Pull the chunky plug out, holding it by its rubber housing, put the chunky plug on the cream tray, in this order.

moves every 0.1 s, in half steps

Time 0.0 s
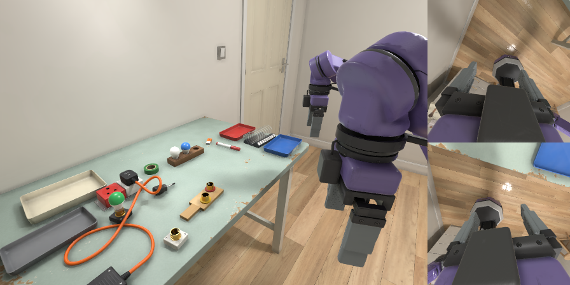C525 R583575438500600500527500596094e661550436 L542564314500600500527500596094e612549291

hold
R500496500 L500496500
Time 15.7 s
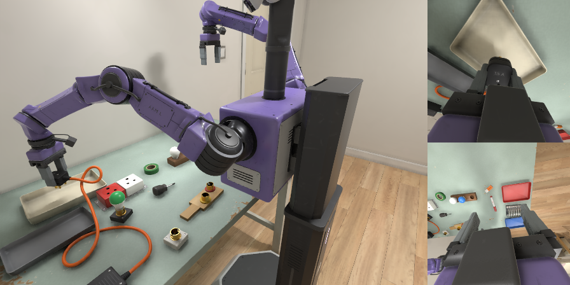C525 R493527544500600500563500577094e564501511 L360606413501600500513500599047e438525397

L498562506e490532514
L500550502
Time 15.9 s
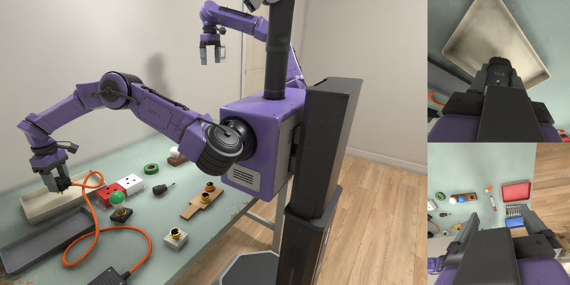C525 R493527544500600500563500577094e564501511 L360612413501600501513499599047e437528398

L502534500
L500518500
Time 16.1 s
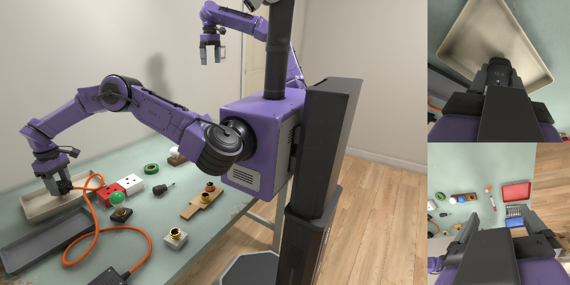C525 R493527544500600500563500577094e564501511 L360616413501600501513499599047e436529399

hold
hold
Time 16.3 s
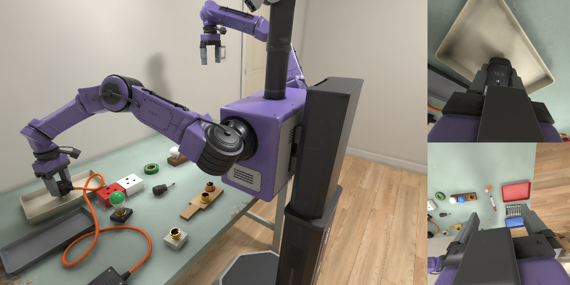C525 R493527544500600500563500577094e564501511 L360616413500600501513499599047e436530399

hold
L500510500500500500533
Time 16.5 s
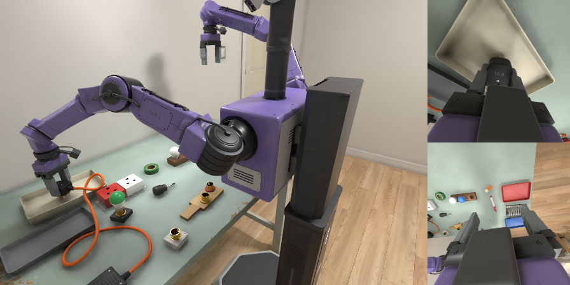C525 R493527544500600500563500577094e564501511 L360616413500600501513499599047e436530399

hold
hold
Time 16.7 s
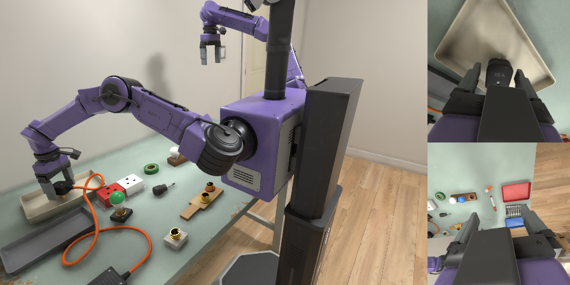C525 R493527544500600500563500577094e564501511 L360617413501600501513499599080e436530399

hold
L502488500
